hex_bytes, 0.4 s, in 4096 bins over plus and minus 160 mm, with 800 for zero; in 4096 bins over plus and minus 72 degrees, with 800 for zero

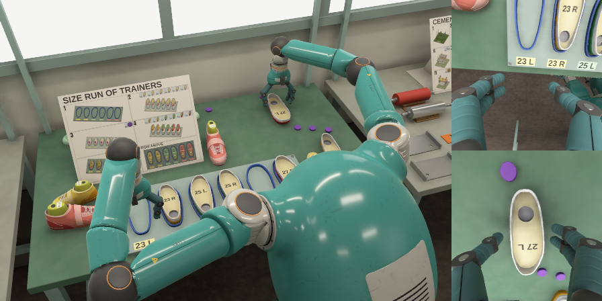R 180 971 1347, 1 100 -1, 96 0 27, 78, tips 0 -48 146, 12 47 147, -12 47 147. L -245 868 693, -1 100 1, 96 0 29, 72, tips 0 45 146, 12 -44 147, -12 -44 146. Base. Camera 1015, -1 67 74, 100 2 0

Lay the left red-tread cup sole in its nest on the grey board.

8048038C680080080094A8008AF8018007388008007548008008008008008008006C8800800800800800800800800800800800800
